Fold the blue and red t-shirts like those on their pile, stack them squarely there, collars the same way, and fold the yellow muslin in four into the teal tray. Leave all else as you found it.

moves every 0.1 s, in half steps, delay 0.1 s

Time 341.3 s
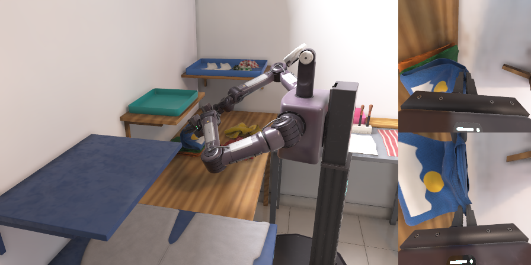C522 R493676712417552519450415516007e617610729 L481676679432550554450415516005e517659562

R471532506499500494500 L470530507500500496500
R474528507498500496500 L474528507500500496500
R484516504499500498500 L484518504
hold
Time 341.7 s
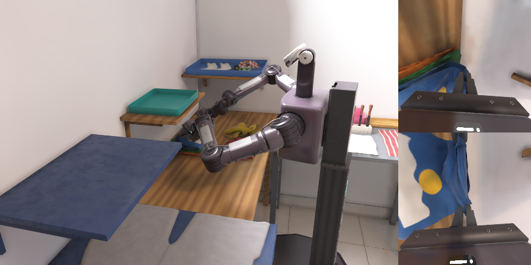C522 R487683714419555518447417517007e610612726 L474683681434552554447417516005e517658563

L504496498502500499500
hold
hold
R498502501 L497502499
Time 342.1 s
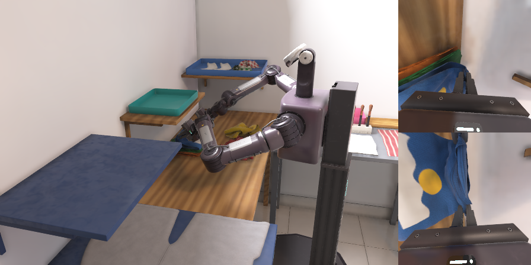C522 R487683714419556518447417517007e609613726 L474683681435552555447417516005e517658563

R495506503499500498500 L494506501499502498500
R488510504500500496500 L488510502
R484514504 L483514502500500496500
R482518505500500496500 L481518503500500496500
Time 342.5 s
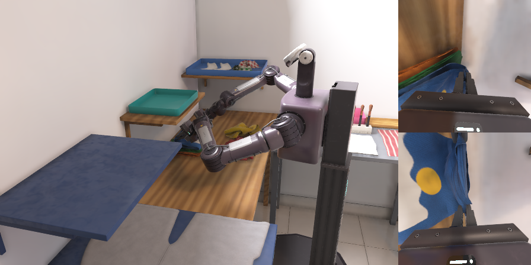C522 R484685715420557518445418517007e607613725 L472685681436554555446418517005e517658563

R479520507 L479520504500502496500
R479520507498500496500 L478522505500502496500
R480522506499500494500 L479522504499500494500
R482520505499500494500 L482520505
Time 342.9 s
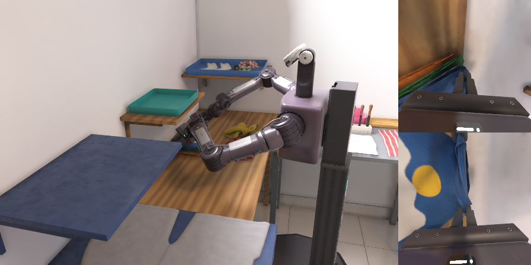C522 R479690717422560517443420518007e602616723 L467690683439557555443420518005e517659565

R486518503 L484516504498500496500
R489512501499500498500 L489512501
R493508504 L494506501501500497500
R498502501501500497500 L497504499
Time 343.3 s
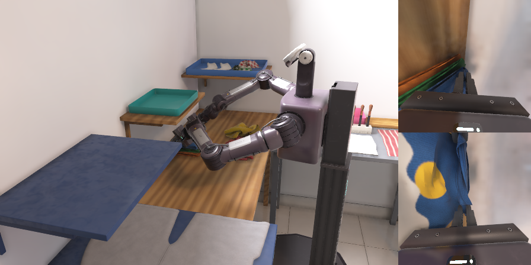C522 R476694718424562517440422519007e597618721 L464694684440559555441422519005e517659568

hold
R501498497500500500500
hold
hold
